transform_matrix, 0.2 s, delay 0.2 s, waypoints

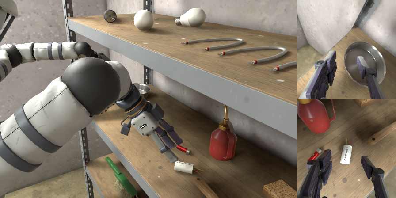R 521 -154 76, 50 -40 -77, -64 -77 -2, 62. L 611 425 104, 70 25 -67, 56 -77 29, 44. Camera 149 -626 498, 48 78 -41, 85 -52 0
right matrix: 0.585 -0.641 0.497 0.521 -0.504 -0.767 -0.397 -0.154 0.636 -0.018 -0.772 0.076; gripper: 0.062
left matrix: 0.445 0.565 0.695 0.611 0.582 -0.772 0.255 0.425 0.680 0.291 -0.672 0.104; gripper: 0.044

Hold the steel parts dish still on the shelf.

right matrix: 0.587 -0.638 0.497 0.521 -0.502 -0.769 -0.394 -0.153 0.634 -0.018 -0.773 0.076
left matrix: 0.444 0.562 0.698 0.613 0.580 -0.774 0.255 0.423 0.683 0.291 -0.669 0.101
